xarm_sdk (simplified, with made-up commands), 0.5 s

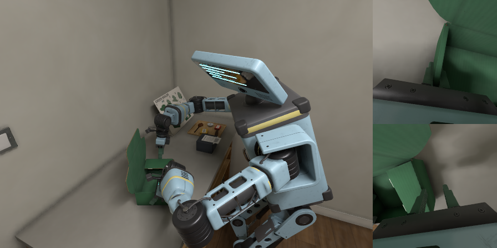R 545 -138 94, 11 7 -99, 2 -100 -7, 40. L 534 137 27, 54 4 -84, 7 -100 0, 9. Base. Camera 304 798 754, 9 -89 -44, -100 -9 -2
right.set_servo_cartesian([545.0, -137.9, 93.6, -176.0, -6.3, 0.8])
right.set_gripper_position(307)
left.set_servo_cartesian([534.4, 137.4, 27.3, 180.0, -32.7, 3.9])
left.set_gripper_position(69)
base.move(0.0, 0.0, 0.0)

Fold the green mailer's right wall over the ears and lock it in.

right.set_servo_cartesian([554.3, -132.4, 88.7, -177.2, -18.7, -0.9])
right.set_gripper_position(616)
left.set_servo_cartesian([537.9, 151.7, 25.3, 180.9, -32.7, 5.1])
left.set_gripper_position(0)
